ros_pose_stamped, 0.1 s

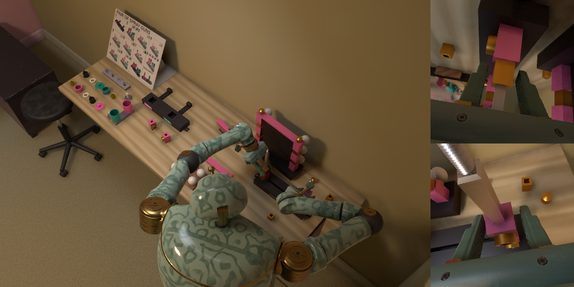R 475 -229 138, 68 -29 -67, -39 -92 0, 46. L 560 -28 99, -26 -61 -74, 92 -40 0, 38. Base. Camera -411 -201 1641, 54 23 -81, 35 -94 -3
right_pose: {position: {x: 0.4750, y: -0.2287, z: 0.1381}, orientation: {x: 0.896, y: -0.184, z: 0.396, w: 0.080}}
right_gripper: {position: 0.0463}
left_pose: {position: {x: 0.5597, y: -0.0282, z: 0.0995}, orientation: {x: 0.780, y: 0.513, z: -0.298, w: 0.198}}
left_gripper: {position: 0.0384}
base: {forward: 0.0000, left: 0.0000, turn_left: 0.000}

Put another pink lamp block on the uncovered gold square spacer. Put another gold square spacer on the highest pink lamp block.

right_pose: {position: {x: 0.4670, y: -0.2249, z: 0.1466}, orientation: {x: 0.896, y: -0.185, z: 0.396, w: 0.080}}
left_pose: {position: {x: 0.5633, y: -0.0203, z: 0.1089}, orientation: {x: 0.780, y: 0.513, z: -0.298, w: 0.198}}
